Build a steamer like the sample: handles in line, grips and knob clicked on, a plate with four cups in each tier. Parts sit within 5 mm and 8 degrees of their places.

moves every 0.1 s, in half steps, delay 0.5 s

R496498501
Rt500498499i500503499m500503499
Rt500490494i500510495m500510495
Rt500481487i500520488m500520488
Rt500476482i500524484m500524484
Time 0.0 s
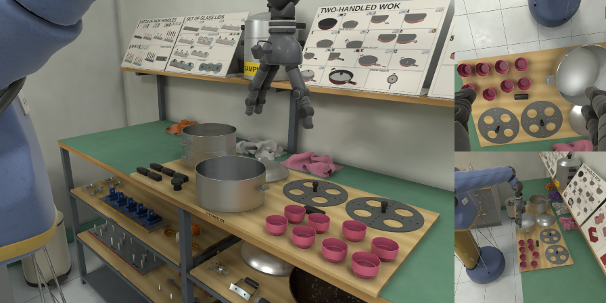C518 R532543452500600501443500582152t500408677i515590678m485590678e527429346

Rt500480485i500520486m500520486
Rt500490491
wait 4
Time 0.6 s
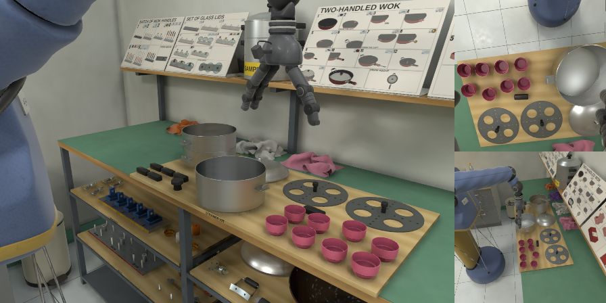C518 R532543452500600501443500582152t500388663i515611666m485611666e527429346

Re506500498
Re508496500
Re511494501
R496500501e513492503
Re514488505
Re516486504
R496498499e518484504
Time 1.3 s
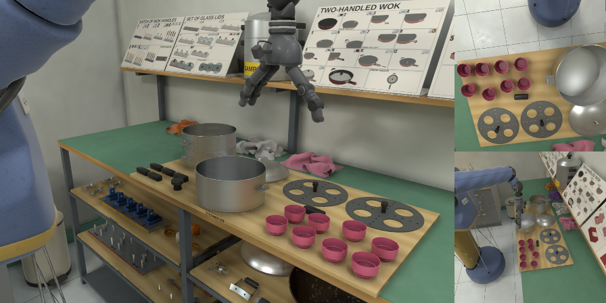C518 R532543452500600501443500582152t500382657i515619660m485619660e527429346

Re518482504
Re516484504
Re516486504
Re514486505
Re514486505
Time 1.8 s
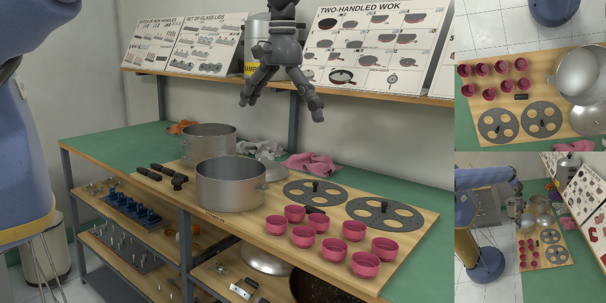C518 R532543452500600500443500582152t500382657i515619660m485619660e530425347

Re511490503
R498494501e511494501
Re508498500
hold
hold
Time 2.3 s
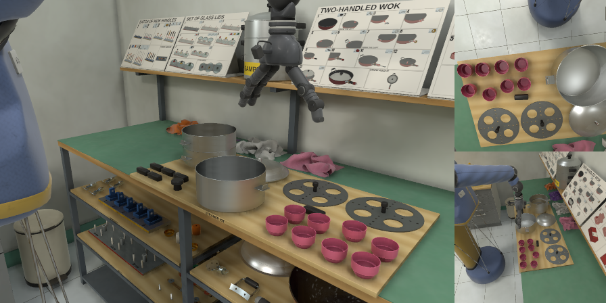C518 R532543452500600500443500582152t500382657i515619660m485619660e533419350

hold
hold
hold
B500500503
B500500516
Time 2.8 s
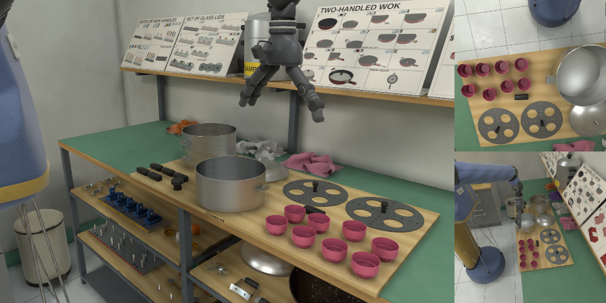C518 R532543452500600500443500582152t500382657i515619660m485619660e535416351

B500500533
B500500545
B500500549
B500500544
B500500529
hold
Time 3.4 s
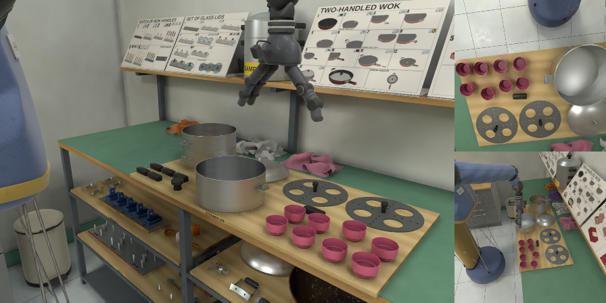C518 R531543455500600501441499581152t500382657i515619660m485619660e536416354

hold
hold
hold
hold
R510512497t500506506i500492504m500492504
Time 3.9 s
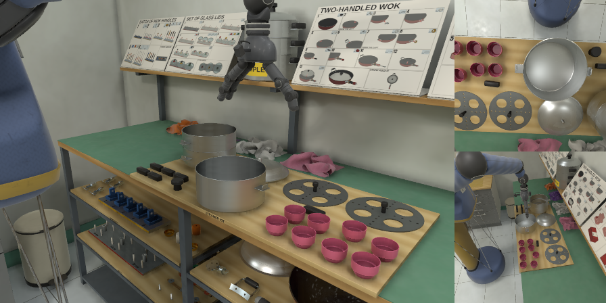C518 R521543480500600500430500571152t500382657i515619660m485619660e541416381

R526530487500502500500t500512510i500487508m500487508e526548483
R546552478500504500500t500511510i500488508m500488508e540574471
R561570472500504500500t500512509i500489508m500489508
R565578471500504500500t500511508i500487509m500487509
R565578473501504498500t500512508i500487508m500487508e531574469
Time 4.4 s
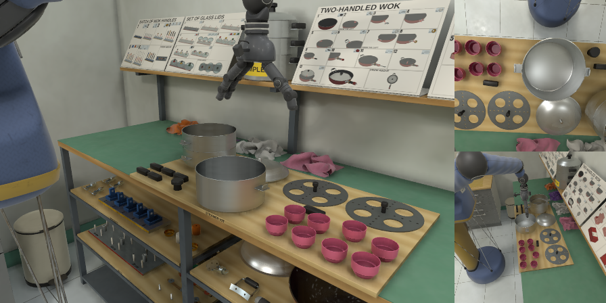C518 R520543480500600501429500571152t500382657i515619660m485619660e541416381

R565576471501506498500t500511507i500487507m500487507e532584463
R567578470t500511504i500488504m500488504
R567582470501504498500t500510502i500489502m500489502
R563584471501504498500i500488501m500488501
R556586475501504498500t500502500i500488500m500488500e513552493
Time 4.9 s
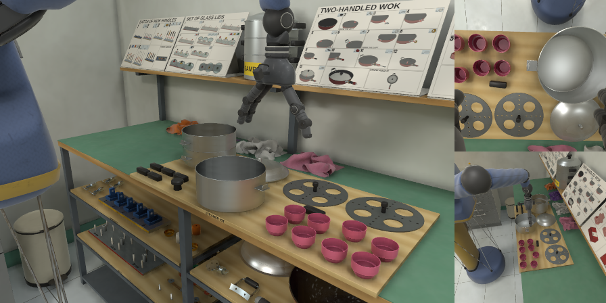C518 R534559474499600500432499573152t500397670i515602671m485602671e549431375

R544586480499504498500t500503500i500488500m500488500
R530572488t500510500i500488500m500488500e514560496
R517548494501502498500t500511500i500488500m500488500e512560489
R505524497t500510500i500488500m500488500e507540488
Rt500508500i500488500m500488500e503516495
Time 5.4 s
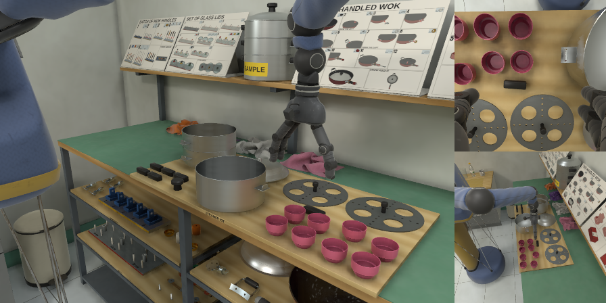C518 R553582467500600500435499576147t500413677i515583678m485583678e555450368

Rt500508500i500488500m500488500
R496496501t500509500i500488500m500488500
Rt500510500i500488500m500488500
Rt500511500i500495500m500495500
R496496501t500511500i500496500m500496500
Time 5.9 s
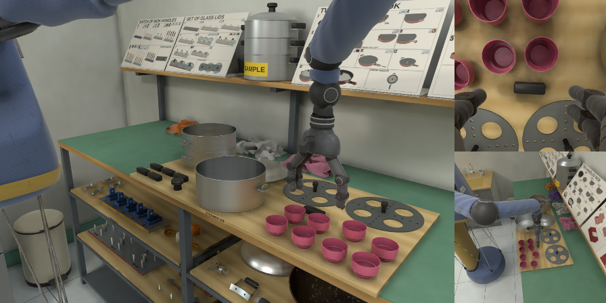C518 R561599463500600500437500577117t500425677i515564678m485564678e558462367

R496494501t500511500i500498500m500498500
R496494501t500510500
Rt500501500i500497500m500497500
Rt500510499i500490499m500490499
Rt500502500i500499500m500499500
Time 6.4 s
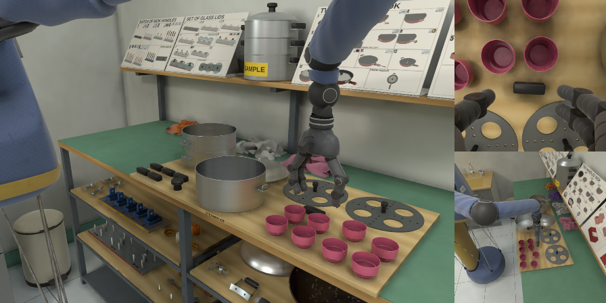C518 R561599463500600500436500577087t500438677i515548678m485548678e558462367

R498510499t500511498i500494499m500494499e503518495
R499532496t500499500i500505500m500505500e506546492
R499548496t500499500e507554496
R499554498
R498540501t500510500i500490500m500490500
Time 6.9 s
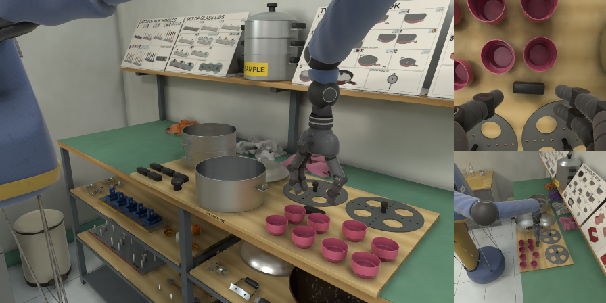C518 R561598463500600500436500577071t500450677i515544678m485544678e558462367

R496518499t500512500
Rt500512500i500488500m500488500
Rt500500499i500501500m500501500
Rt500505498i500499499m500499499
Rt500509498i500496499m500496499
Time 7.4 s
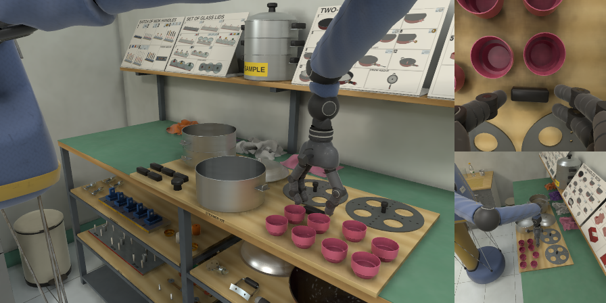C518 R562608463500600500436500577068t500454676i515545678m485545678e559471368

R498486501t500509498i500494499m500494499
R498464501t500510499i500492499m500491499
R492438500500494500500i500491499
R482412503500482500500e495458487
R467408507500458500500t500510498e494452491
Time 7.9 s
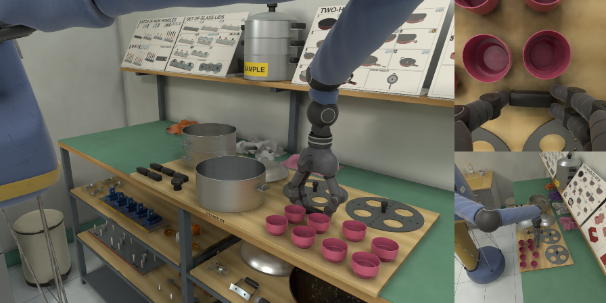C518 R561611463500600500436500577058t500459676i515540678m485540678e559473368

R447428510500430500500e493454506
R433448513500412500500e493458514
R431456514498406501500e493462522
R433462511498406501500e494472524
R433464511500406500500e493468520
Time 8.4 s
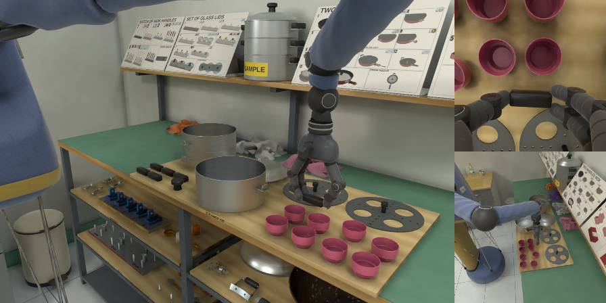C518 R560599463500600501432500573056t500460677i515539678m485539678e558466365

R433472511500410500500
R433480511498410501500
R441490511498422501500
R457498509500442500500e497492521
R472502503501464502500e499496511
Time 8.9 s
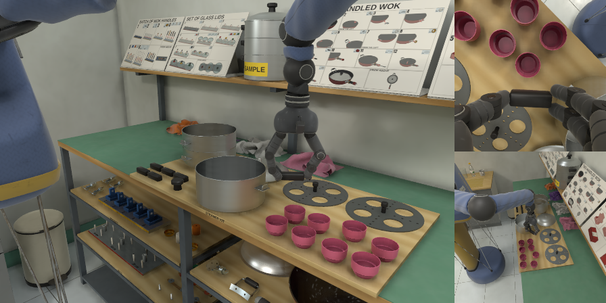C518 R544585466501600501400501503056t500460677i515539678m485539678e556455368

R488500501501486502500
hold
R498498499
hold
hold
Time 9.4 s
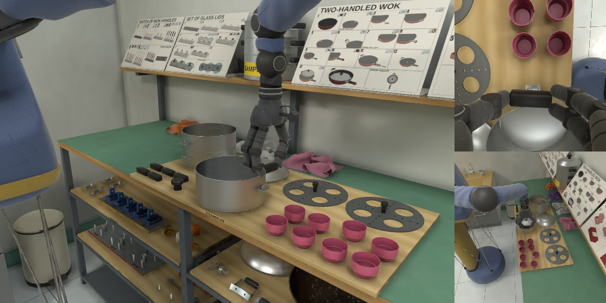C518 R529581469501600501425501434056t500460677i515539678m485539678e555449375

hold
R496496499
hold
hold
R496498501
hold
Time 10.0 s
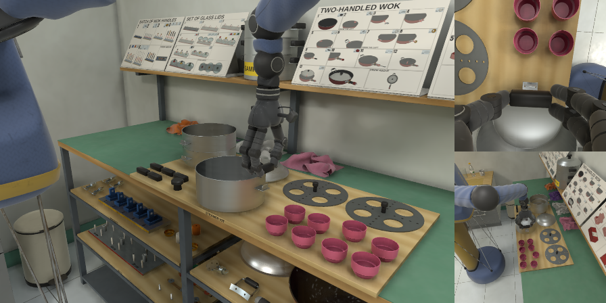C518 R527581469500600501430501429056t500460677i515539678m485539678e555448376

R496500501
R498514499
R499530498
R500536500
R500534500e510542497
R498526499e510546491
R498518499e509538487
R496506501
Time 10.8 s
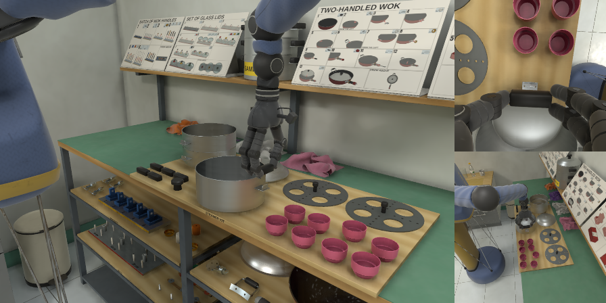C518 R527583469500600501430501429056t500460677i515539678m485539678e555449376

hold
R496496501
hold
Rt500512497i500490498m500490498
R496504501t500520495i500484497m500484497
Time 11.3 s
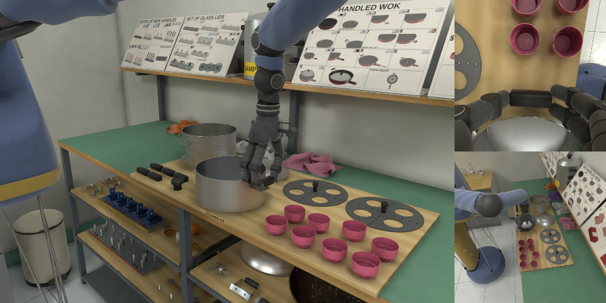C518 R528592469500600501429501429056t500460677i515539678m485539678e557458376

R496512501t500523494i500482496m500482496
R496514499t500523494i500481496m500481496
R496512499t500523494
R496516499
R498518499
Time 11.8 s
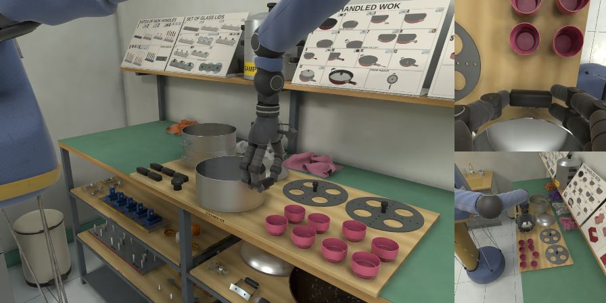C518 R528592469500600501429501429056t500461676i515539678m485539678e557459376

hold
R496514499
R496504499
R496494499
R496486499
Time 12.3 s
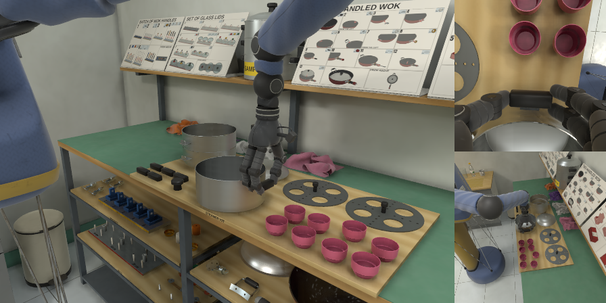C518 R528594469500600501430501429054t500461676i515538678m485538678e558460377

R496482499
R496482499
hold
hold
hold
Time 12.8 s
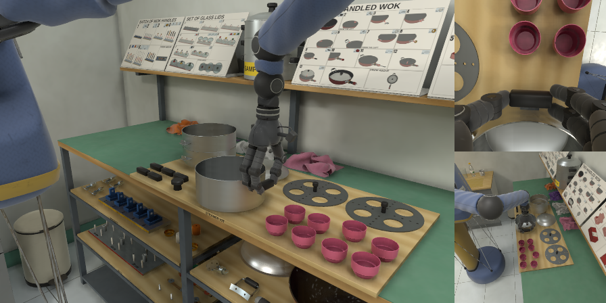C518 R528594469500600500430500429054t500461676i515538678m485538678e558460377

R498498501
R496502501t500518495i500486497m500486497
Rt500506499i500495499m500495499
Rt500499500i500501500m500501500
R496496501t500498500i500502500m500502500
Rt500497500i500503500m500504500
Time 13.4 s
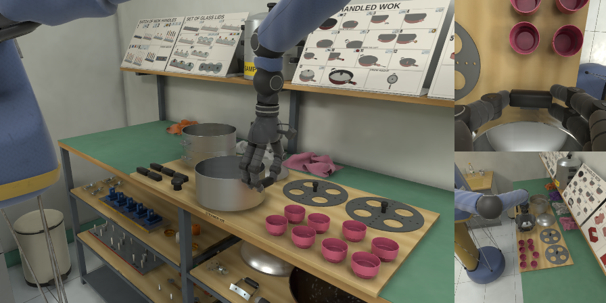C518 R527592469500600501429501429054t500461676i515538678m485538678e557460376

Rt500497500i500504500m500505500
Rt500496500i500504500
Rm500503500
hold
hold
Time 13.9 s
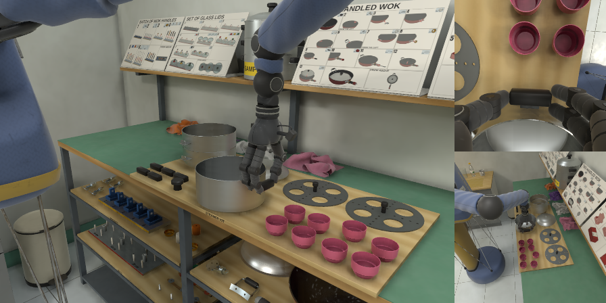C518 R527593469500600501429501429059t500459677i515540678m485539678e558460377

R496492499
R496472499
R492448502t500504500i500496500m500496500e495470489
R472434518t500512500i500488500m500488500
R444436537t500512500i500488500m500488500
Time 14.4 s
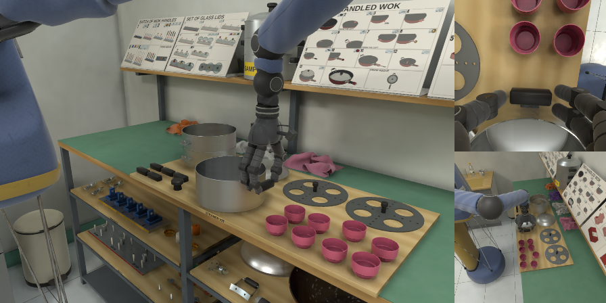C518 R527593469500600501430501429067t500454677i515545678m485544678e558460377

R418462557t500512500i500488500m500488500
R402492567t500503500i500498500m500498500e487490601
R396506571t500506499i500495499m500495499e482496612
R395506571t500503500i500497500m500497500e478504613
R394504567t500505500i500495500m500495500e473508610
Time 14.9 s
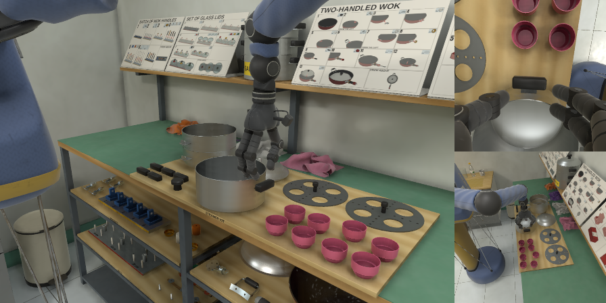C518 R523582471500600501429501429055t500461677i515538678m485538678e556454377

R394504567i500496500m500496500e467510612
R394508569t500506499i500496499m500496499e463514611
R396512571t500513496i500490497m500490497e457518611
R398520568t500503500i500498500m500498500e454524607
R400526568t500496501i500501501m500501501e449530604
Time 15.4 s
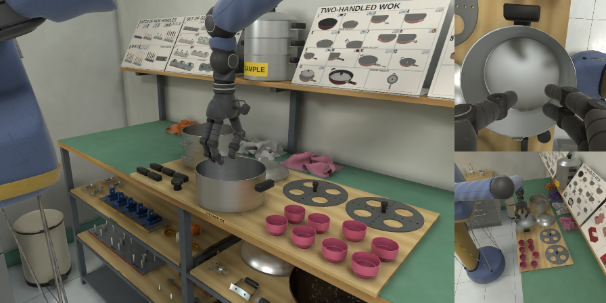C518 R497581490501600501429501429036t500471676i515530678m485529678e551451405

R401532565e442538604
R399538564m500503501e440542601
R401538565502498499500e436540595
R405540564e433542590
R422530551
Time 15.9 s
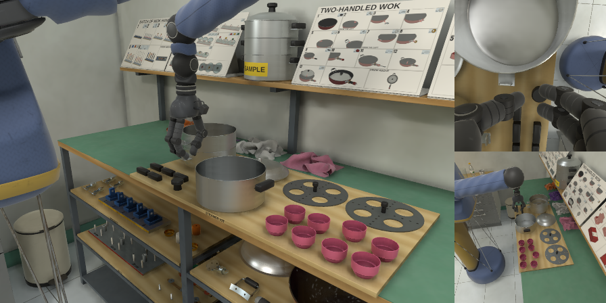C518 R469585509500600500429501429020t500480675i515522677m485522677e539453438

R447520535
R474508517
R490502503
R498498499
hold
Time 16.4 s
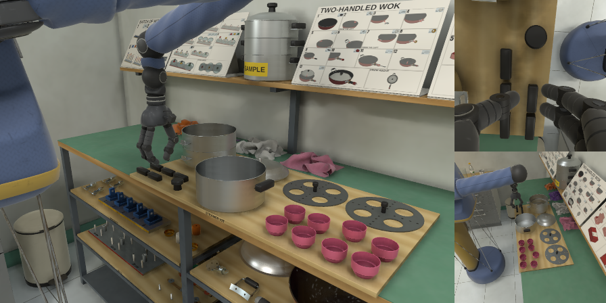C518 R443596527501600500430500429029t500473676i515525678m485525678e521463466

R498502499
R499524496
R502546493
R503556495
R499552498t500504500i500496500m500496500
